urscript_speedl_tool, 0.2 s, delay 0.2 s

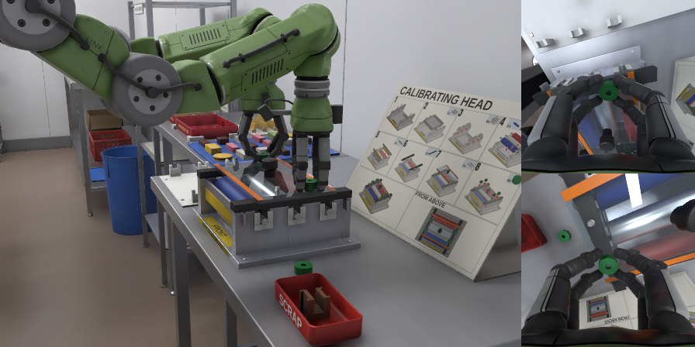R 85 266 900, 0 100 0, -5 0 100, 14, tips 18 -15 147, 18 16 146, -18 15 147, -18 -16 146. L 4 265 1105, 0 100 0, 99 0 11, 13, tips 19 14 147, 18 -15 147, -18 -16 146, -18 15 147. Base. Camera 381, 0 27 96, 100 0 0

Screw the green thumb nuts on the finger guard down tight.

speedl(in_tool([0.000, 0.000, 0.000, 0.00, 0.00, -0.02]), a=5) # right
rq_move(246) # right
set_thumb([0.000, 0.013, -0.008]) # right
set_index([0.000, -0.014, -0.010]) # right
set_middle([0.000, -0.015, -0.010]) # right
set_ring([0.000, 0.017, -0.009]) # right
speedl(in_tool([-0.001, -0.001, 0.002, 0.00, 0.00, 0.00]), a=5) # left
rq_move(255) # left
set_thumb([0.000, -0.023, -0.010]) # left
set_index([0.000, 0.024, -0.012]) # left
set_middle([0.000, 0.020, -0.012]) # left
set_ring([0.000, -0.023, -0.012]) # left
set_base([0.000, 0.000, 0.00])
